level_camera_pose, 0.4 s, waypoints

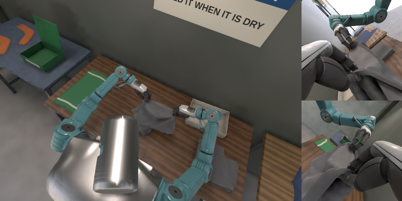R 231 829 488, -35 91 20, -79 -41 46, 0, tips 16 46 121, 21 57 125, 4 53 124. L 45 829 592, 37 91 -18, -82 41 40, 0, tips 18 -45 122, 22 -58 126, 4 -57 126. Base. Camera 1166, 8 81 57, 100 -10 0
R558707372465591520421459546000t500500500i500500500m500500500 L511707398537591482418541540000t500500500i500500500m500500500 B500500500

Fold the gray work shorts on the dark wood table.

R554707379466591523420459545000t504529483i499475488m501490495 L507707405538591485418541541000t502470483i497527487m501514493
